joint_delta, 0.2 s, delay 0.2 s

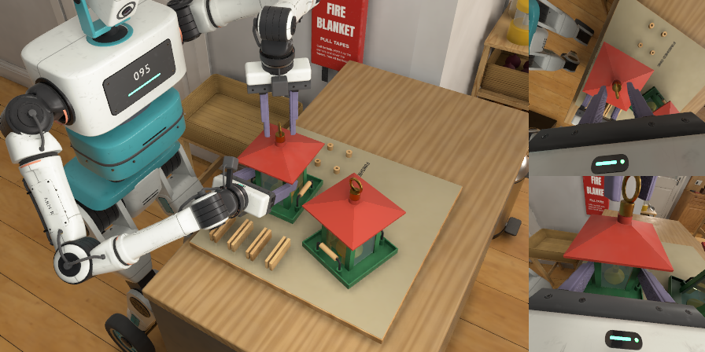R joints 42 22 -42 97 -88 68 -48, 444 78 957, -7 90 -44, 100 7 0, 89. L joints 108 28 -83 93 -72 105 -161, 442 109 1085, 0 0 -100, 76 66 0, 45. Torso joints 348. Base. Camera 1001 -635 1878, -45 54 -71, 80 60 -5

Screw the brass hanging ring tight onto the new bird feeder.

R501500500499501501500490 L525502467499519479824500 B500500500
